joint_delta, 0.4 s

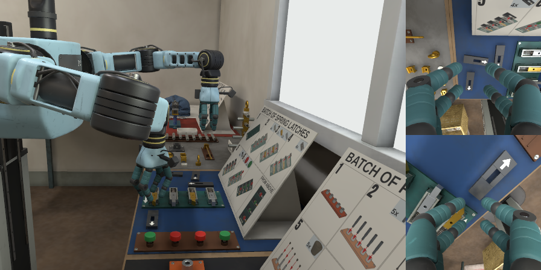R joints 83 38 -102 125 -102 78 47, 330 -73 59, -3 4 -100, -75 -67 0, 21, tips 19 -19 131, 19 19 131, -19 18 131, -19 -18 131. L joints 98 45 -93 94 -84 92 -41, 507 196 190, 0 0 -100, 0 -100 0, 30, tips 18 23 131, 19 -23 131, -19 -23 131, -19 23 131. Torso joints 664. Base. Camera 371 -888 419, 11 97 -24, 99 -10 4

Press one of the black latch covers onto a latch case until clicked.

R476591492536445510842499t500500500i500500500m500500500r500500500 L500500500499499500500501t500500500i500499500m500500500r500500500 B500500500
